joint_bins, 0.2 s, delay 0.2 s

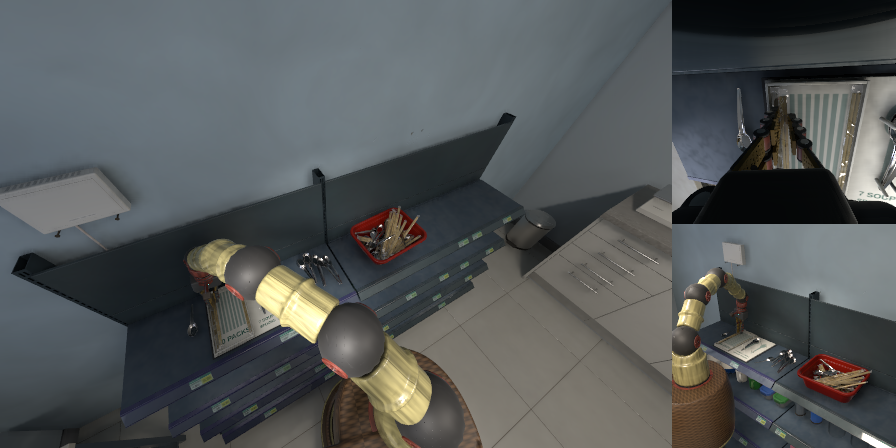R joints -47 51 25 53 15 45 20, 532 604 44, -7 20 -98, 27 -94 -21, 12. Torso joints 447. Base. Camera 56 184 956, 65 -14 -75, -20 -98 1

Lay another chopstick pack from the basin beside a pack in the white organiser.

128 128 128 128 128 128 128 52 128 128 128 128
